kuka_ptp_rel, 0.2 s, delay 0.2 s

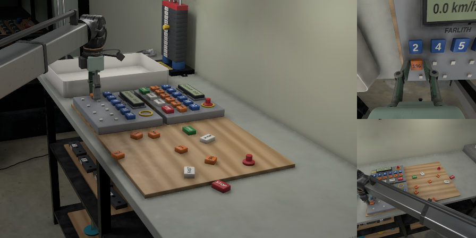R joints -48 92 253 254 0 -91 50, 702 714 57, 0 0 -100, -4 -100 0, 34. Torso joints 617. Base. Camera 169 -889 618, 44 82 -36, 89 -46 3

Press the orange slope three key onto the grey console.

PTP_REL {A1 1.07, A2 0.22, A3 -6.2, A4 -6.2, A5 0.02, A6 -0.28, A7 -2.08}
GRIP(43.3)
